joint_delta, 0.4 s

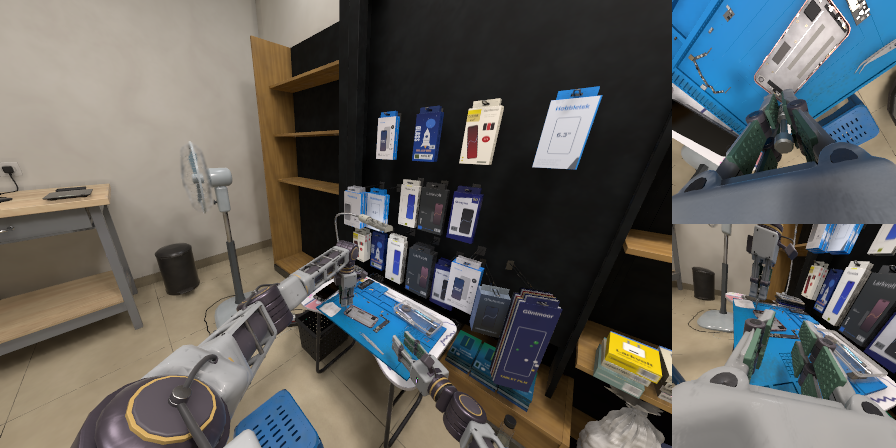R joints 38 -11 -56 49 134 -21 70, 627 330 80, 38 92 -4, 93 -38 0, 34. L joints 54 48 -36 48 56 -91 -35, 651 611 73, 1 0 -100, -41 -91 0, 9. Torso joints 44. Camera 89 71 690, 64 69 -33, 73 -68 0

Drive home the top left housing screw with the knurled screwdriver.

L491489529494475495747492
